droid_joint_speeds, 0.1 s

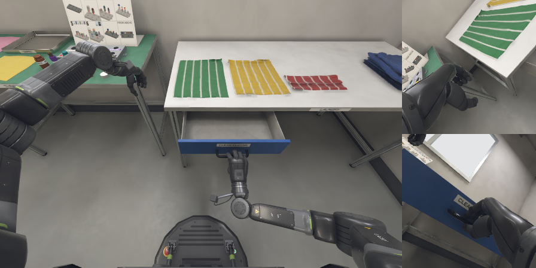R joints 26 38 -83 101 -77 -78 115, 444 -135 701, 87 0 -50, 50 1 87, 0, tips 17 36 124, 27 49 124, 5 50 123, -12 52 121, -26 52 109. L joints 88 42 -77 66 77 -57 6, 682 279 886, 0 0 -100, -95 31 0, 47, tips 15 -16 124, 21 -78 125, 4 -78 125, -13 -78 122, -28 -80 110. Torso joints 219. Base. Head 0 47. Camera 129 0 1296, 59 0 -81, 0 -100 0

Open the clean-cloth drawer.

[-0.20, 0.08, -0.06, 0.18, -0.18, -0.16, -0.06, 1.00, 0.000, 0.000, 0.000, 0.000, 0.000, 0.000, 0.000, 0.000, 0.000, 0.000, 0.000, 0.000, 0.000, 0.000, 0.000, 0.00, 0.00, 0.00, 0.00, 0.00, 0.00, 0.00, 0.51, 0.000, 0.000, 0.000, 0.000, 0.000, 0.000, 0.000, 0.000, 0.000, 0.000, 0.000, 0.000, 0.000, 0.000, 0.000, 0.000, 0.000, 0.000, 0.00, 0.00, 0.00]
